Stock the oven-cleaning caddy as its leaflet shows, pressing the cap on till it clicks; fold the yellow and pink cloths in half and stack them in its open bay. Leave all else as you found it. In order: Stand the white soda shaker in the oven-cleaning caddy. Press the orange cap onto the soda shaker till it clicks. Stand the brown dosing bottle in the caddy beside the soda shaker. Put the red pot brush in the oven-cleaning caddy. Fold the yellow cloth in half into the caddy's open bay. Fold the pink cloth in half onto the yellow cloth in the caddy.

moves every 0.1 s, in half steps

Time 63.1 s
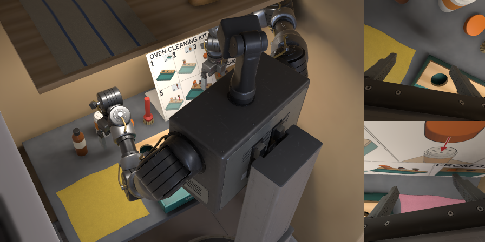C551 R536850590500600500570500571110e590755582 L439845510500600500570500571110e466815442

L500500500500500500472
L492486523503488506500
L480466560507470516500
L473452586509458521500
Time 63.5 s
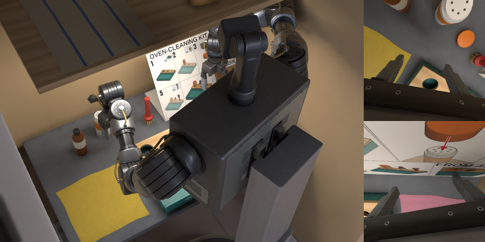C551 R536850590500600500570500571110e590755582 L436840519492600503559502581082e462812446

L473448590511454522500
R500500500 L469462584511454522500
L465482575511454522500
L456516558512456523500
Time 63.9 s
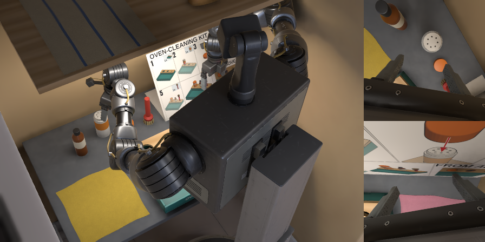C551 R536850590500600500570500571110e590755582 L429834536474597504527503596082e456800459

L446550543512456523500
L459552525509468517500
L481524510505486507500
hold
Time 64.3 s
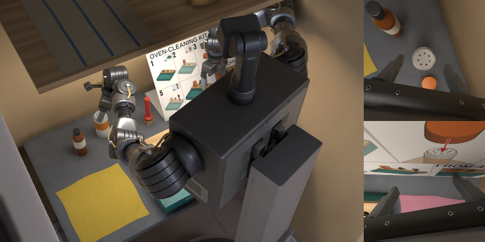C551 R536850590500600500570500571110e590755582 L422842541465594502508501600082e456794464

L501500498502500501500
hold
hold
L497514501
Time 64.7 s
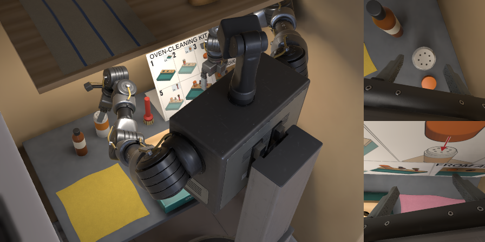C551 R536850590500600500570500571110e590755582 L422842541464593503508500600082e456794464

L491534500
L488548500
L486550501
L486550501
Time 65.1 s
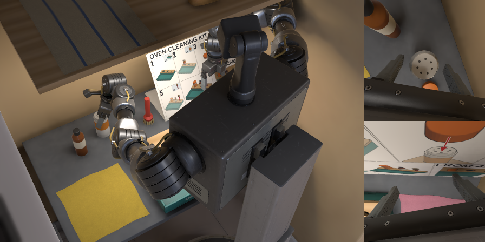C551 R536850590500600500570500571110e590755582 L419853541464593503508500600082e458794465

L486548501500500500462
L490538501
L497518501
hold
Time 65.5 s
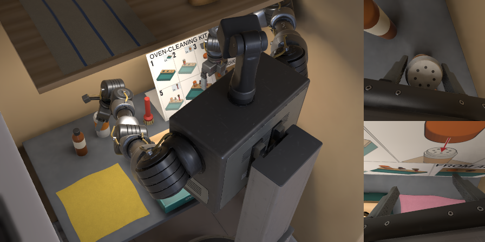C551 R536850590500600500570500571110e590755582 L418859541464593502508500600059e459792468

L501500498
hold
hold
hold
hold
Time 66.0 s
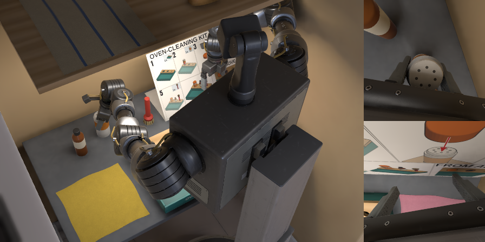C551 R536850590500600500570500571110e590755582 L418859541464593503508500600055e459792467

L501462498
L502426497500502500500
L517418486500512500500
L538432473500526500500
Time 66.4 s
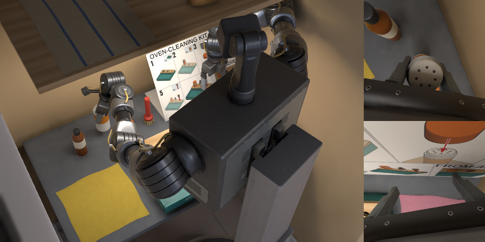C551 R536850590500600500570500571110e590755582 L421846539465593505515500599055e456796463

L561448456500542500500
L578464445500552500500
L588478441500556500500
L593482440498558499500
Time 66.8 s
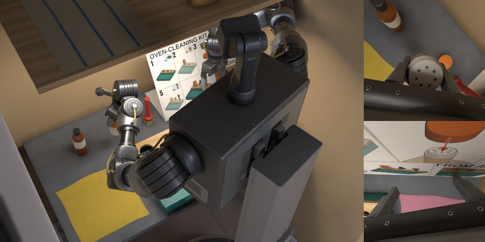C551 R536850590500600500570500571110e590755582 L437839528469593519551499586055e454809446

L594486442498558499500
L596490443499558502500
L598490443500560500500
L596492443500558500500
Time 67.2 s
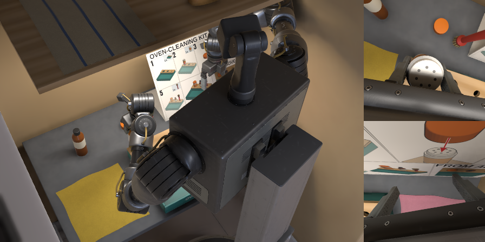C551 R536850590500600500570500571110e590755582 L458837515480593530582500557055e462819431

L572510457500542500500
L545528472500526500500
L520524488498514499500
hold
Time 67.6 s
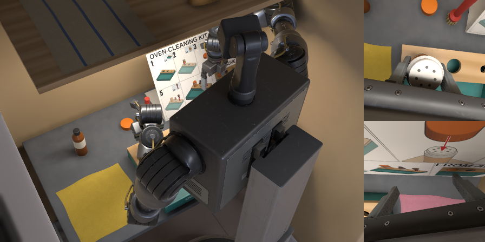C551 R536850590500600500570500571110e590755582 L466841510485593532591500541055e469823423

L502500501
L503498499
L501498498
L501506498
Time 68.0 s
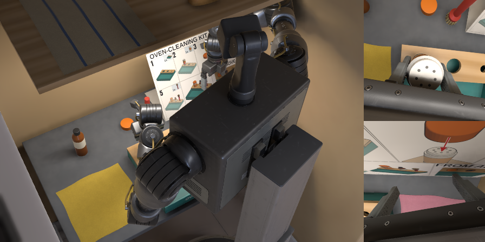C551 R536850590500600500570500571110e590755582 L466841511485594532591500541055e469823423

L501516498
L501520498
L501520498
L501520498
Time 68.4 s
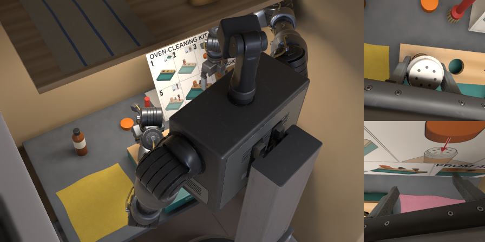C551 R536850590500600500570500571110e590755582 L467846510485594532591500541055e470824421

L501518498
L499510497
hold
hold
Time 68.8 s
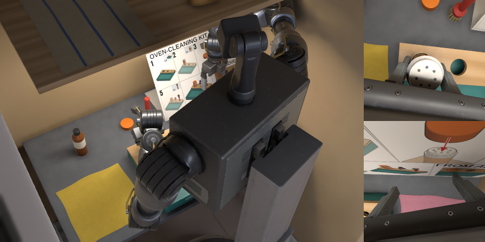C551 R536850590500600500570500571110e590755582 L466848510485594532591500541055e470824420

L500498500
L500502500
L500518500
L501534498
L501542498
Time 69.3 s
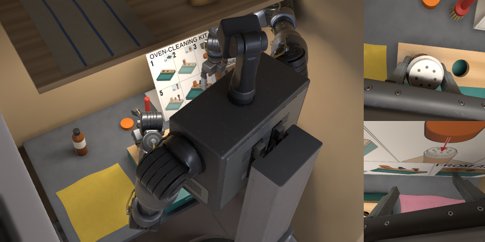C551 R536850590500600500570500571110e590755582 L466852510485594532591500541055e471825419

L500542500502500501527
L500526500
hold
hold
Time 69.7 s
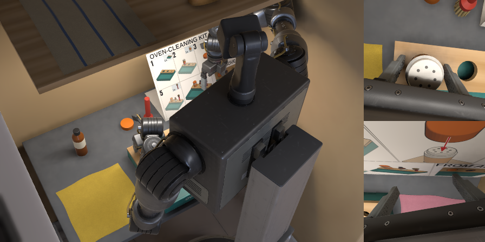C551 R536850590500600500570500571110e590755582 L466858510485593533591500541082e471825417

hold
hold
R465490472501494503472 L503460490
R431482443503488504500 L504420484500500500484
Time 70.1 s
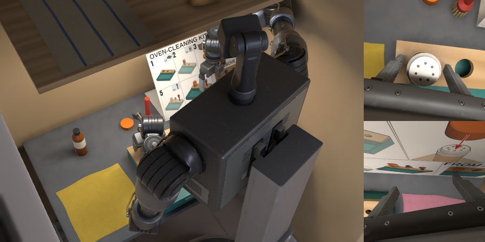C551 R531849586498600500568501573110e588756582 L467852509485593533591500541082e471825417

R417478431504484505500 L487418495502496501500
R415478430503484506500e432494503 L464436512503492502500
R418480434503484506500e427484503 L439456535505486503500
R419482436503484506500e420484499 L423472551508484507500
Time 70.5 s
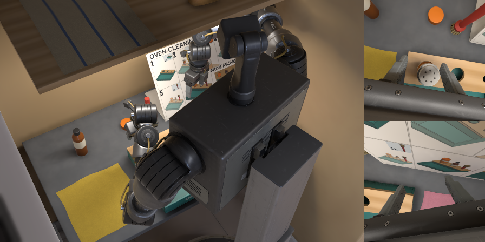C551 R513844571494600503559501581082e574755583 L458840513480592535588501548066e466823423

R417484440503486506500e418484496 L415478554510482508500
R415486443503486506500e416488490 L412482547510482508500
R412490449503484506500e416496483 L411486537510482508500
R409494454502484505500e414502477 L409490525510482508500
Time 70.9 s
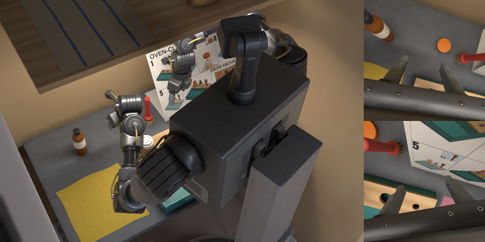C551 R494842560489599505549501587082e556753581 L439836523471588537580502559066e459818431

R409500463502486505500 L408498506510482508500
R404506467503486506500 L406504491510482508500
R402510475503486506500 L404508479510482508500
R397514479503484506500 L404512467510482508500
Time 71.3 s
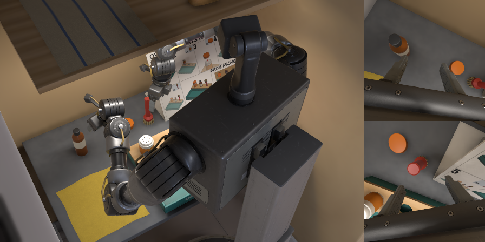C551 R473844554485599505540502592082e538755574 L418838521461584538572501570066e452817428

R397518484505484507500 L405514461510484508500
R398520487505484507500 L411514462508484507500
R403526490503486506500 L443510475504490505500
R415534492503488506500
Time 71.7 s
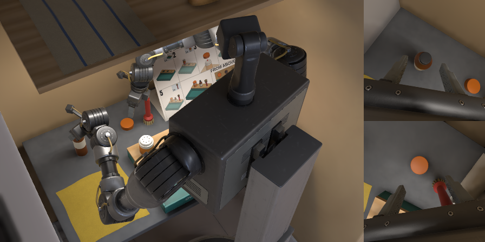C551 R451849550480598505529501596082e522758563 L403840514455581538565500576066e449817422

R446560495504492505500
R478578499
R497556501
R501520503
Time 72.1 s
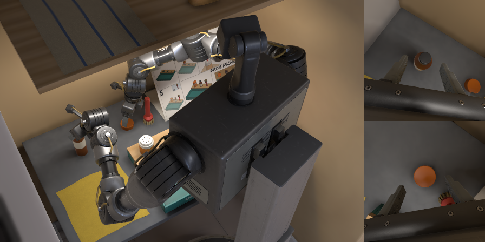C551 R446861550479598506527500596082e515766554 L403840514455580538565500576066e449817422

hold
hold
R497524501
R492546502
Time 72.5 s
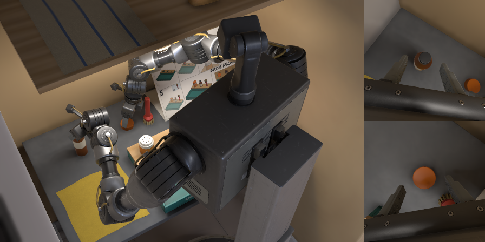C551 R446864550478597506527500596082e515767553 L404840514455580538565501576066e449817422

R490556501
R489550503500500500462
R495534502
R498512499
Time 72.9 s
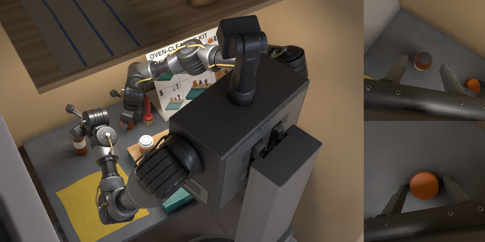C551 R444873550479598506527500596068e512773545 L403840514455580538565500576066e449817422

hold
hold
hold
hold
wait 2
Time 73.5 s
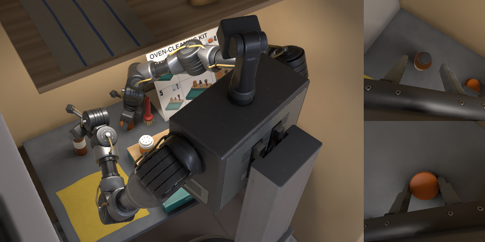C551 R444873550479597506527500596055e512774545 L403840514455580538565500576066e449817422

R501464498
R504428493500498500500e513452546
R510414474500492500500e517442551
R519418453498486499500
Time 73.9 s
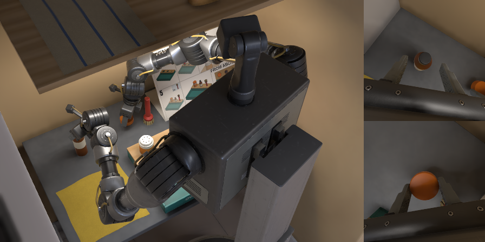C551 R445861548478597506524499597055e514766552 L403840515455580538565500576066e449817422

R522418439498482499500
R526422432498482499500
R531430428498480499500
R536440426499480497500e500466512
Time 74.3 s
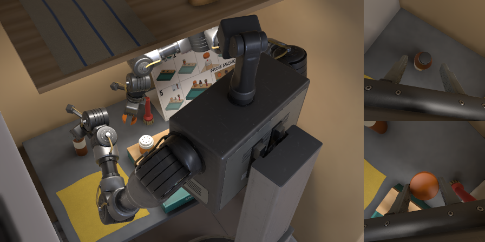C551 R450845534477597502511500599055e517758559 L403840514455580538565500576066e449817422

R544450421501480498500e498470508
R550460418500482500500
R557468415498482499500e489476496
R556476419499482497500e482468492
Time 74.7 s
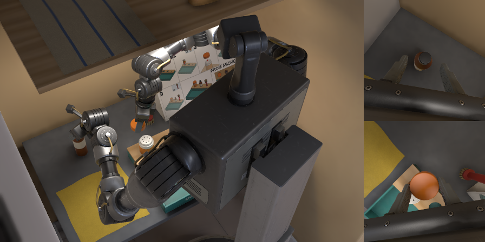C551 R461835517477597500497500600055e516752560 L403840514455580538565500576066e449817422

R543504439499486497500e484494487
R527524460498490499500e494516490
R512522482
hold
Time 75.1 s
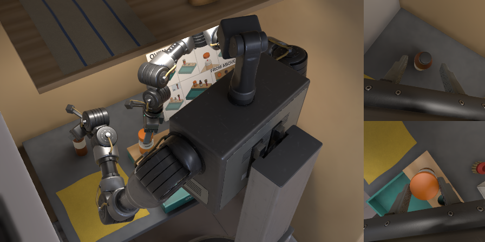C551 R467838508477597497490500599055e515753558 L403840514455580538565500576066e449817422

R502502501 L500500500
hold
R500502500
R499514502
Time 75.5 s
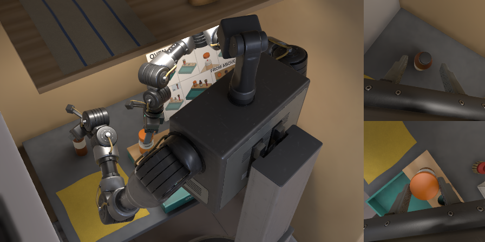C551 R467838508478597497490500599055e515753558 L403840514455580538565500576066e449817422

R498528503
R497530501
R500524500
R501520498
